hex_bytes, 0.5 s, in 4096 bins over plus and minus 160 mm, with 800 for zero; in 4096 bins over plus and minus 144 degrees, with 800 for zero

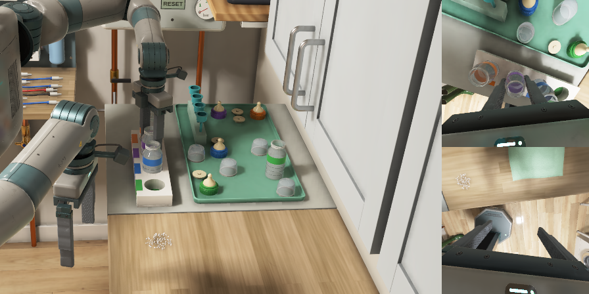R -213 869 1095, 0 100 0, -12 0 -99, 128. L -116 984 1678, 1 100 0, 61 0 -79, 51. Base. Camera 1052, 4 51 86, 100 -8 0

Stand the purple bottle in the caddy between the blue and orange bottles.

8008008008008008000008078007FB8067FD8007E3800800800
